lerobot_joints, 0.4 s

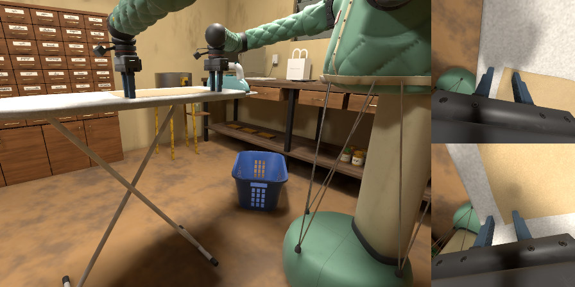R joints 78 37 -89 121 78 -89 39, 611 -42 893, 0 0 -100, 70 -71 0, 35. L joints 82 40 -90 88 84 -85 93, 871 218 893, 0 0 -100, 70 -71 0, 35. Torso joints 667. Camera 484 986 981, 12 -94 -31, -99 -12 0
{"right_j1.pos": 77.7, "right_j2.pos": 36.5, "right_j3.pos": -89.4, "right_j4.pos": 120.7, "right_j5.pos": 77.5, "right_j6.pos": -89.3, "right_j7.pos": 39.4, "right_grip.pos": 32, "left_j1.pos": 81.9, "left_j2.pos": 40.1, "left_j3.pos": -89.5, "left_j4.pos": 88.0, "left_j5.pos": 83.6, "left_j6.pos": -84.7, "left_j7.pos": 93.0, "left_grip.pos": 32, "t1.pos": 667.3}

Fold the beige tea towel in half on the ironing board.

{"right_j1.pos": 77.5, "right_j2.pos": 36.5, "right_j3.pos": -89.5, "right_j4.pos": 120.6, "right_j5.pos": 77.3, "right_j6.pos": -89.2, "right_j7.pos": 39.4, "right_grip.pos": 32, "left_j1.pos": 81.7, "left_j2.pos": 40.1, "left_j3.pos": -89.5, "left_j4.pos": 87.9, "left_j5.pos": 83.5, "left_j6.pos": -84.7, "left_j7.pos": 93.0, "left_grip.pos": 32, "t1.pos": 667.3}
